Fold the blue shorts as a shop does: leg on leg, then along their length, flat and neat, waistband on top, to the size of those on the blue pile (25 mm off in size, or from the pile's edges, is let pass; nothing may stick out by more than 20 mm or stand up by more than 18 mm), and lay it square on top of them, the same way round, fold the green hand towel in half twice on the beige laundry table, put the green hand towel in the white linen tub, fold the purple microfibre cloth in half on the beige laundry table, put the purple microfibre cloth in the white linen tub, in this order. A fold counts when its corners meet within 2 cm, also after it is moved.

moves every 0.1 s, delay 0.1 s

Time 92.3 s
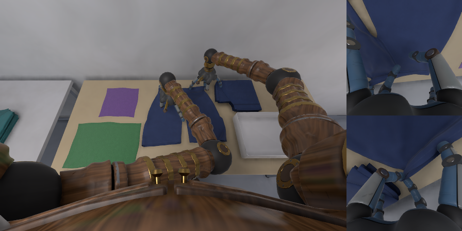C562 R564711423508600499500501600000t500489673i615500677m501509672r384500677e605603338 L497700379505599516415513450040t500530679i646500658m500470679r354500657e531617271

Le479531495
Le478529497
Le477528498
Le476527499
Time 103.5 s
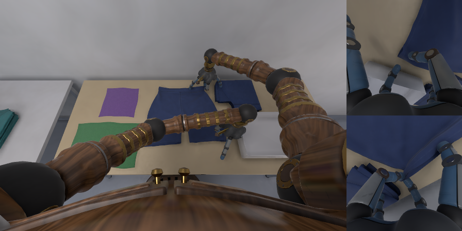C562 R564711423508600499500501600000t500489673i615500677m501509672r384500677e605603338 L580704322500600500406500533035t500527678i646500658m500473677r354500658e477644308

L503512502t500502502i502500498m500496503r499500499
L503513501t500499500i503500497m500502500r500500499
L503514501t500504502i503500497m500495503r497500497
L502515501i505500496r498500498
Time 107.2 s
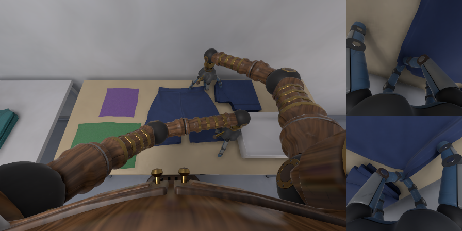C562 R564711423508600499500501600000t500489673i615500677m501509672r384500677e605603338 L582720325500600500406500533000t500508676i624500673m499490676r376500673e480645305

hold
Li499500500r504500502
hold
R499498499 L499498499i499500500
R498496499 L498494499500499500500i497500501
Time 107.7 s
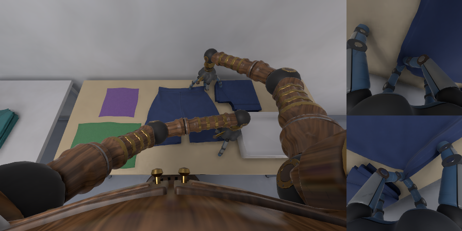C562 R564711423508600499500501600000t500489673i615500677m501509672r384500677e605603338 L582720325500600500406500533000t500508676i619500676m499490676r384500677e480645305

R497493499500502500500 L497489498
R496491500500503500500 L496485498500499500500i497500501
R495491500501503501500 L496482498500498500500
R495490500501503501500 L495480499500498500500
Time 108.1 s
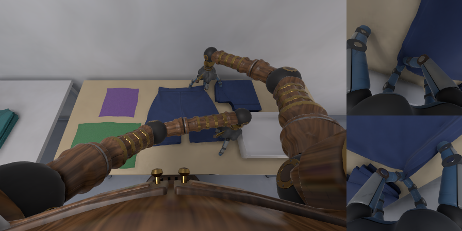C562 R562708423508600499503501600000t500489673i615500677m501509672r384500677e605602338 L581715324500600500405500532000t500509676i616500677m499490676r384500677e479645305

R495489500500504501500e498495503 L495479498500498500500e498495507
R493488500500504501500e496495504 L493478497500497500500
R493488500500504501500e497497502 L492477498500497500500
R492488499500504501500e497498502 L490476498500497501500
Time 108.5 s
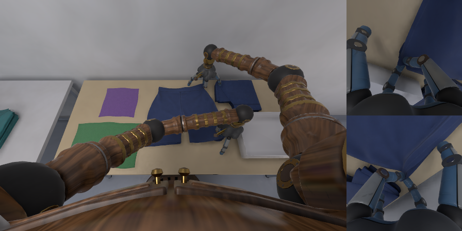C562 R560704424506600499508500600000t500489673i615500677m501509672r384500677e606600339 L579706324501600500404501528000t500509676i615500677m499490676r384500677e476645307

R492487500500505502500e497497503 L489475497499498501500
R491487501501505502500 L487475497499497500500
R490487501501505501500 L485475498500497500500
R489487500500505501500 L483475497500497501500
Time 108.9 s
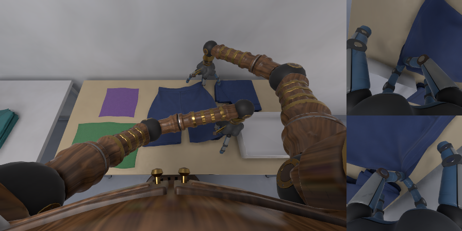C562 R557699424504600500516500599000t500489673i615500677m501509672r384500677e607598339 L574695323501600500403501524000t500509676i615500677m499490676r384500677e473645308

R488487500500506502500 L482475497500497501500
R487487500500506502500 L481475497500497501500e490499506
R486486500500505502500 L479475497500496501500e486493514
R484485501500506501500 L477476497500496501500e482488521
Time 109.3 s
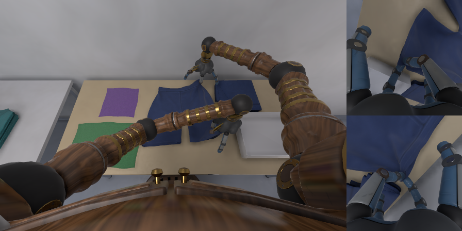C562 R552694425501600499524500597000t500489673i615500677m501509672r384500677e606597340 L566684323501600500402500519000t500509676i615500677m499490676r384500677e468647309

R481485501500506501500 L476477498499497500500e480486523
R479485500500506501500 L474479497499497500500e479487522
R479485500500506500500 L472480497499496501500e478487521
R478487500500506500500 L471482497499496501500e476485521
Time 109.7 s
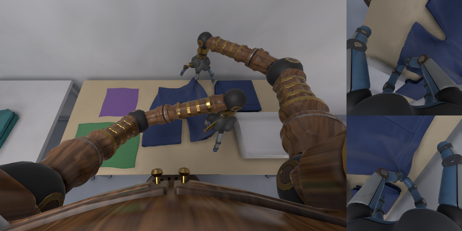C562 R544688426500600499534501594000t500489673i615500677m501509672r384500677e603595342 L556675322501600501401501513000t500508676i615500677m499490676r384500677e459642317

R478488500500506500500 L470484497499497501500e474484520
R478490499500506500500 L469486497499497501500e473486517
R477491498500506500500 L469487498499496501500e472487515
R477493498501506500500 L469490498499496501500e470483516
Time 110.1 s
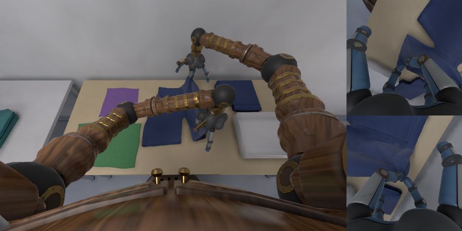C562 R534683426500600499542501591000t500489673i615500677m501509672r384500677e598593345 L543668321501600501400500508000t500508676i615500677m499490676r384500677e448637325

R477494499501506500500 L469492498499497500500e466479518
R477496499500505500500 L469493498499497500500e465476519
R477497498500505500500 L469495498499497501500e465473518
R478498498500505500500 L469497499499497501500e465471516
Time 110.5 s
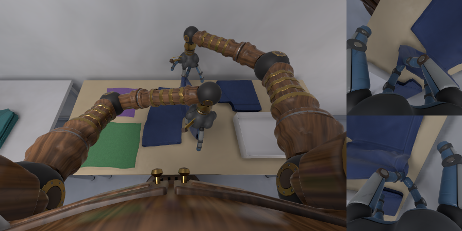C562 R525681426500600499550501587000t500489673i615500677m501509672r384500677e592592348 L529665321501600501400501503000t500508676i615500677m499490676r384500677e433629333

R479499498500505500500 L470498498499497501500e465471514
R480500498500505500500 L472499498499497500500e467472511
R480499498501505500500 L473499498499497500500e469475507
R482500499501505500500 L474500498499497501500e471476506
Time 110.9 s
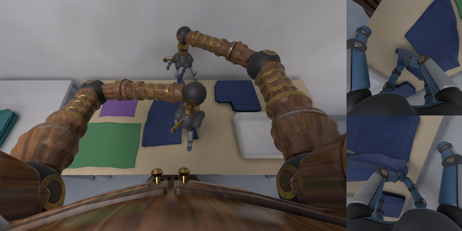C562 R516682426500600499557501582000t500489673i615500677m501509672r384500677e585593349 L517665321501600500400501498000t500508676i615500677m499490676r384500677e419616339

R483500499500504500500 L476502498500497501500e473476505
R485501498500504500500 L478503498500497500500e475477503
R486501498501504500500 L480502498499498500500e476486499
R488502499501503500500 L482503499499498500500e479496494
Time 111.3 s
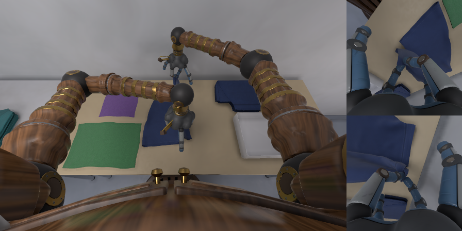C562 R509682426500600499562501578000t500489673i615500677m501509672r384500677e579593351 L507666321500600501400500493000t500508676i615500677m500490676r384500677e407606341

R489501499500503501500 L484503499
R490501498500503501500 L486503498500499500500
R492501499 L489503498500498500500
R495500499501501500500
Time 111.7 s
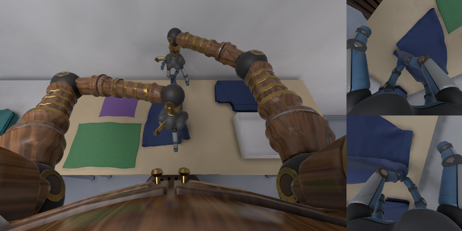C562 R504683426500600499566501575000t500489673i615500677m501509672r384500677e575594351 L500668321501600500400501491000t500508676i615500677m500490676r384500677e399605338

L499500499500500501500
hold
R502499499500500500500
R501499499
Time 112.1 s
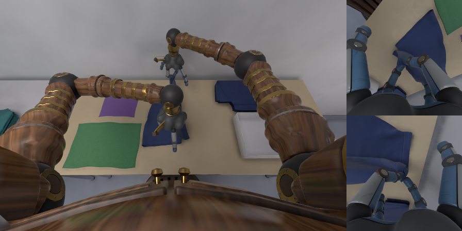C562 R503684426500600499566500575000t500489673i615500677m501509672r384500677e574594351 L499668321500600500400500491000t500508676i615500677m500490676r384500677e397605338

hold
hold
hold
hold
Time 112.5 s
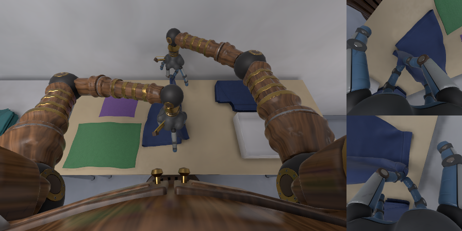C562 R503684426500600499566501575000t500489673i615500677m501509672r384500677e574594351 L499668321500600500400500491000t500508676i615500677m500490676r384500677e398605338

hold
hold
R500499499 L499499498
R497500499 L496501498
R494501498 L492503498500499500500
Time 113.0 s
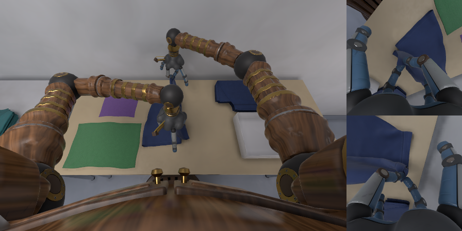C562 R503684426500600499566501575000t500489673i615500677m501509672r384500677e574594351 L499668321500600500400500491000t500508676i615500677m500490676r384500677e397605338

R492502498501500500500 L488504498500498500500
R491503499 L486505498500498500500
R489505499501501501500 L484507498500498500500
R487506499e484501501 L482509498500498500500
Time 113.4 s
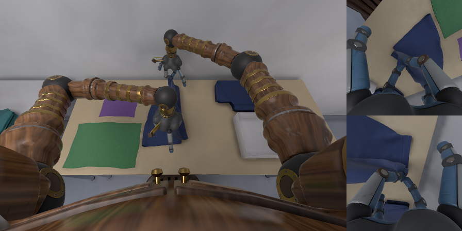C562 R499685426500600500566500575000t500489673i615500677m501509672r384500677e571595351 L493671320500600500401500488000t500508676i615500677m500490676r384500677e392606335

R487507498 L480511498500497500500
R486507499 L479513498500497500500
R485509498 L480514498500497500500
R486511498501500500500 L480516498500497500500
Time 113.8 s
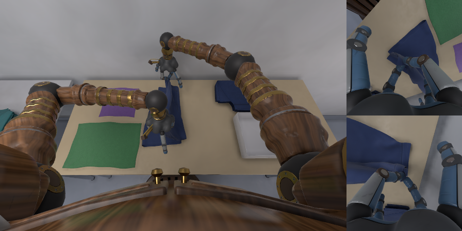C562 R493689426499600500567500574000t500489673i615500677m501509672r384500677e565596352 L484676320500600500401500484000t500508676i615500677m500490676r384500677e382607328

R487512498 L480518497500497501500
R488512499502500501500 L481519498500497501500
R488513499 L483520498500497500500e482500484
R489514499 L484521498500496500500
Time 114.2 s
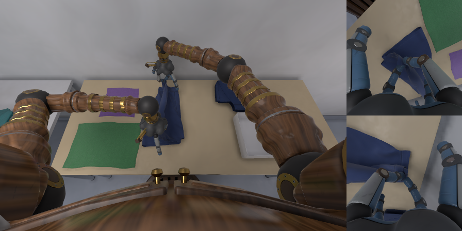C562 R487695426499600502567500574000t500489673i615500677m501509672r384500677e558598351 L476684320500600500402500479000t500508676i615500677m500490676r384500677e373609321

R490515499 L485522498500496500500
R492515498 L487522498500497500500
R493514498501500501500 L489521498500497500500
R494513499 L491521498500497501500
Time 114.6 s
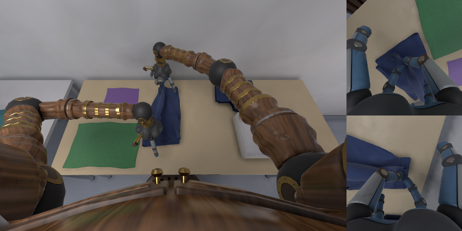C562 R482702426499600501567500575000t500489673i615500677m501509672r384500677e550602349 L469695320500600500403500474000t500508676i615500677m500490676r384500677e367610314

R496513499 L492520498501498501500
R497512499502500500500 L494518499501498500500
R498511499 L495517498500498500500
R498509498 L496515498500498500500
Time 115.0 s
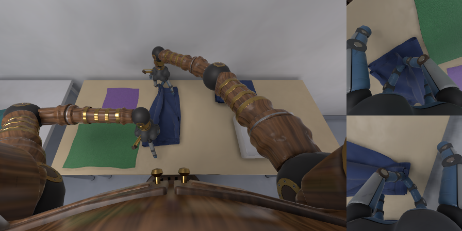C562 R480708427498600503567499574000t500489673i615500677m501509672r384500677e545604348 L465704320500600500404500471000t500508676i615500677m500490676r384500677e364613309

R499507498501500501500 L498512498500498500500
R500505499 L499508499
R502502499 L500504498
hold
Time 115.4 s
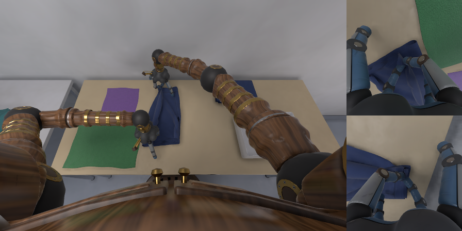C562 R479712427497600504567499574000t500489673i615500677m501509672r384500677e543606346 L464709319500600500405500469000t500508676i615500677m500490676r384500677e364615307

hold
L501499499
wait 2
R501499498 L502499499
hold
L502500499
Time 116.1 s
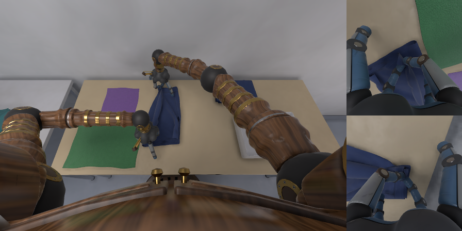C562 R479712427497600504567499574000t500489673i615500677m501509672r384500677e543606346 L464709319500600500405500469000t500508676i615500677m500490676r384500677e364615307

hold
L501499499
hold
hold
hold
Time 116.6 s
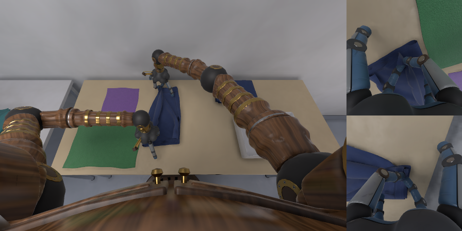C562 R479712427497600504567499574000t500489673i615500677m501509672r384500677e543606346 L465709319500600500405500469000t500508676i615500677m500490676r384500677e364616307

R503495499e496496501 L502495499
R505491499e501494503 L505489499
R507489499 L507485499
R508488498 L508482499500501500500
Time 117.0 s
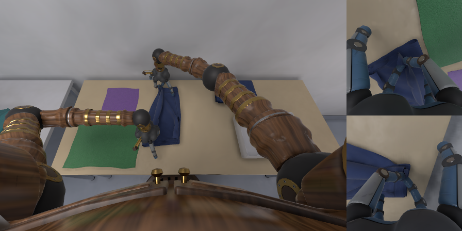C562 R480710427497600504567499574000t500489673i615500677m501509672r384500677e545605347 L466706319500600500405500469000t500508676i615500677m500490676r384500677e365615308

R509486498 L510480500500502500500
R510485499 L512478499
R512484499 L514477500500501500500
R513483499 L515476500500502500500
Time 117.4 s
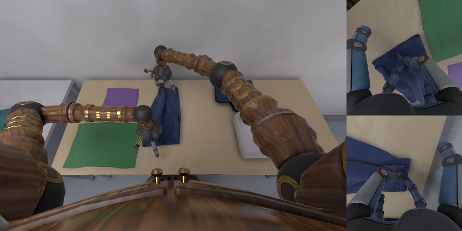C562 R484704427497600504567499574000t500489673i615500677m501509672r384500677e552604349 L470697319500600500404500471000t500508676i615500677m500490676r384500677e367614311

R515483499 L518475499
R516484499 L520475499500502501500
R518484499499500499500e511492504 L522475500500503501500
R520485500498500499500e510490504 L524475500500504500500e522494523
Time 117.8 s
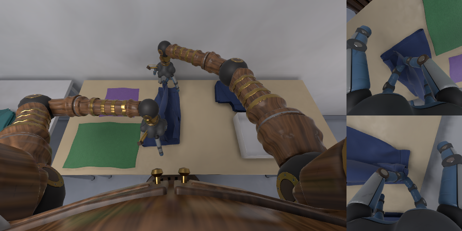C562 R490698427498600504567499574000t500489673i615500677m501509672r384500677e561601350 L477686320500600500403500474000t500508676i615500677m500490676r384500677e373613318

R521485500498500499500 L526475500500504500500
R522485500498500499500 L528475500500504500500
R523486500498500499500 L530478500500505500500
R523487500498500499500 L531481500500505500500
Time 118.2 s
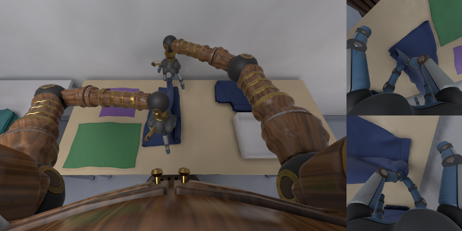C562 R499691427499600501567500575000t500489673i615500677m501509672r384500677e568598351 L489675320500600500402500480000t500508676i615500677m500490676r384500677e384611328

R523490500 L531484500500504500500
R522491499 L531488500500504500500
R522492499e513494501 L531491500500504500500
R521492499e512495500 L530492500500504499500
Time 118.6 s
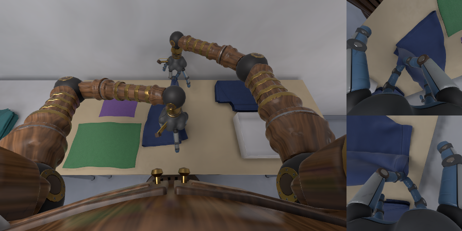C562 R509687427500600500567500575000t500489673i615500677m501509672r384500677e576596350 L502669320499600500401499487000t500508676i615500677m500490676r384500677e399610337

R520493500e511498499 L529493500500505499500
R520494499 L528495500501504499500
R519495499 L526496499501504500500e526495510
R517495499 L524496499500504500500e524494508
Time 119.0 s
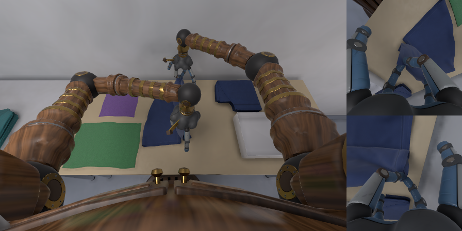C562 R518685427500600500567500574000t500489673i615500677m501509672r384500677e584594349 L515666321500600500400500493000t500508676i615500677m500490676r384500677e413608342

R515497499 L522497500500503499500e520496506
R512497500 L520498500500502499500
R510497499 L516498499500502499500
R508498499 L512499499
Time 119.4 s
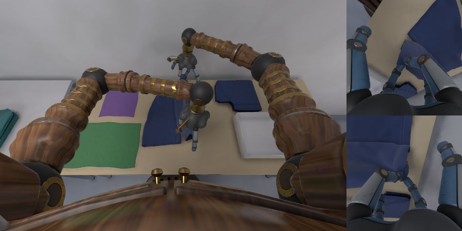C562 R524684427500600500567500575000t500489673i615500677m501509672r384500677e589594348 L525665321499600499400499498000t500508676i615500677m500490676r384500677e424606345

R504499499 L506499499501501500500
hold
hold
L498499499500500499500
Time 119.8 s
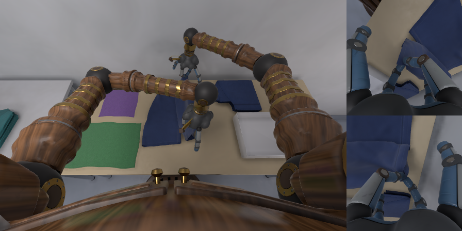C562 R526684427500600500567500575000t500489673i615500677m501509672r384500677e591594347 L527665321499600500400499499000t500508676i615500677m499490676r384500677e428606346

hold
hold
hold
hold
hold
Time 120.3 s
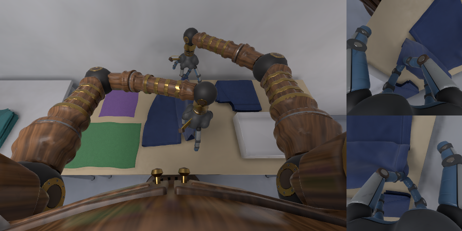C562 R526684427500600500567500574000t500489673i615500677m501509672r384500677e591594347 L527665321500600500400500499000t500508676i615500677m499490676r384500677e427606345

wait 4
R500496499 L500498498
R500494499 L501496498
R501492499 L501494498
R502491499 L502492498
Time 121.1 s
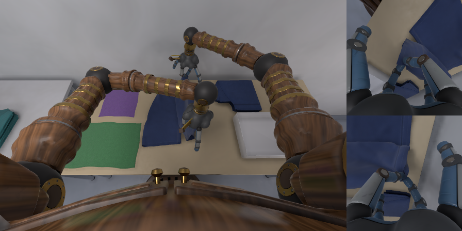C562 R526682427500600500567500575000t500489673i615500677m501509672r384500677e591594347 L528664321500600500400500499000t500508676i615500677m499490676r384500677e428606346

R502490500 L502492498
R502490500 L501493498
R501491499 L501494498e501490504
R500493499 L501494499e501486505
